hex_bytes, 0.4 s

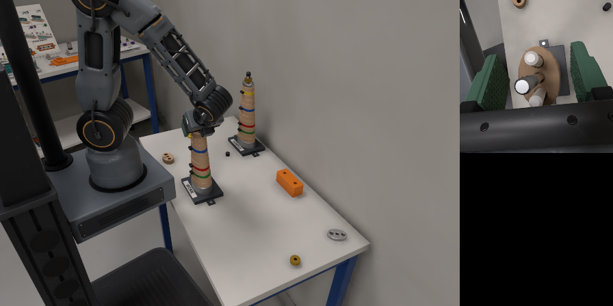R -96 488 860, -31 71 64, 90 -1 44, 65. Base. Camera 723, 0 56 83, 100 0 0

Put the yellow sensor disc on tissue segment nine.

AD881772898C6E464C4EF800800800
